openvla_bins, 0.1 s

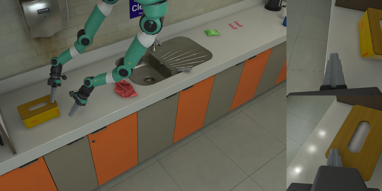R -571 33 1615, -16 98 9, -84 -18 51, 0. L -430 111 1530, -55 76 33, -65 -65 40, 0. Base. Camera 2132, 0 -74 -67

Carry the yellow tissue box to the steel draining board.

128 128 128 128 128 128 1 128 128 128 128 128 128 0 128 128 128
